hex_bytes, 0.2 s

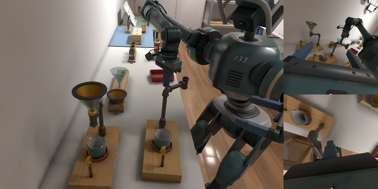R 116 431 782, 1 100 1, -53 -1 85, 0. L 294 324 453, -76 7 64, 64 -6 76, 110. Base. Camera 669, 2 53 85, 100 -3 0

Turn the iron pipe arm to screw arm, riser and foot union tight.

7767367F37FD8017ACFFF800800800800800800000800800800
